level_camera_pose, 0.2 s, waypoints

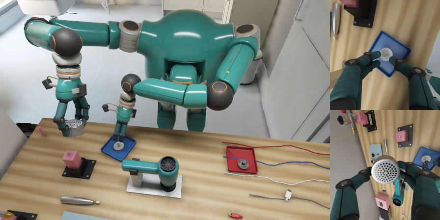R -277 487 385, -11 90 -43, 20 44 88, 49, tips 0 -33 145, 12 33 146, -12 33 146. L -198 701 505, -31 91 -29, -5 28 96, 18, tips 0 18 145, 12 -17 147, -12 -18 147. Base. Camera 770, -1 74 67, 100 2 0
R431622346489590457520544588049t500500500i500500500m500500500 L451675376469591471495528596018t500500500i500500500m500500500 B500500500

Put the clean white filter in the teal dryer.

R431622346489590457520544588034t500533488i500473492m500473492 L449677375469591471495528596018
